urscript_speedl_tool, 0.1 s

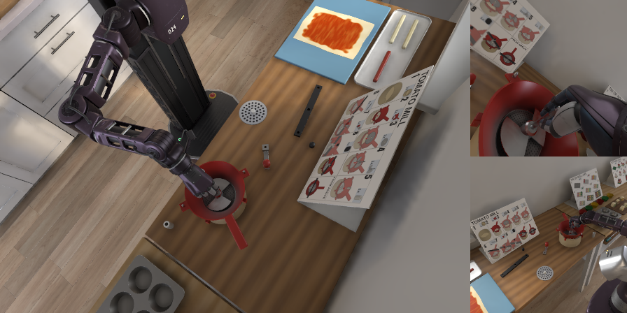R -175 747 209, 15 98 -12, 71 -19 -68, 0, tips 13 32 104, 19 48 106, 5 42 104, -9 36 47, -18 36 43. Base. Camera 883, -13 92 38, 99 14 0

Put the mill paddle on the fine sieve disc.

speedl(in_tool([-0.001, -0.003, 0.015, 0.00, 0.00, 0.00]), a=5)
rq_move(255)
set_thumb([-0.011, -0.036, 0.011])
set_index([0.010, 0.042, 0.015])
set_middle([0.000, 0.000, 0.000])
set_ring([0.000, 0.000, 0.000])
set_little([0.000, 0.000, 0.000])
set_base([0.000, 0.000, 0.00])
